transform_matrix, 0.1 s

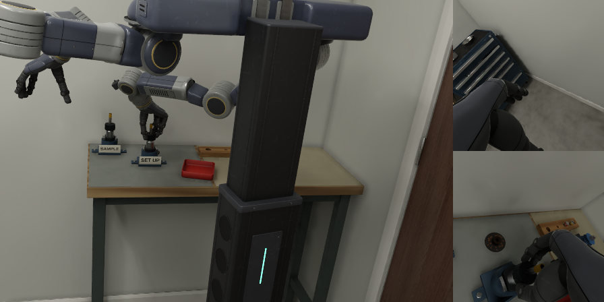R 559 37 108, 0 0 -100, 43 -90 0, 31, tips 13 22 124, 23 68 125, 6 68 125, -10 43 56, -22 42 51. L 360 400 314, 11 -9 -99, -65 -76 0, 96, tips 15 12 123, 21 -106 124, 4 -106 125, -13 -107 122, -28 -104 102. Base. Camera -956 567 704, 81 -45 -37, -44 -89 11
right matrix: 0.902 0.432 0.004 0.559 0.432 -0.902 -0.002 0.037 0.002 0.004 -1.000 0.108; gripper: 0.031; thumb: 0.013 0.022 0.124; index: 0.023 0.068 0.125; middle: 0.006 0.068 0.125; ring: -0.010 0.043 0.056; little: -0.022 0.042 0.051
left matrix: 0.751 -0.652 0.109 0.360 -0.645 -0.758 -0.093 0.400 0.144 0.000 -0.990 0.314; gripper: 0.096; thumb: 0.015 0.012 0.123; index: 0.021 -0.106 0.124; middle: 0.004 -0.106 0.125; ring: -0.013 -0.107 0.122; little: -0.028 -0.104 0.102
base: 0.000 0.000 0.000

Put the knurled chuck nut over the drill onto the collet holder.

right matrix: 0.902 0.432 0.001 0.559 0.432 -0.902 -0.004 0.037 -0.001 0.004 -1.000 0.107; gripper: 0.034; thumb: 0.014 0.021 0.124; index: 0.023 0.070 0.125; middle: 0.006 0.069 0.125; ring: -0.011 0.042 0.056
left matrix: 0.751 -0.652 0.109 0.360 -0.645 -0.758 -0.092 0.400 0.143 -0.001 -0.990 0.314
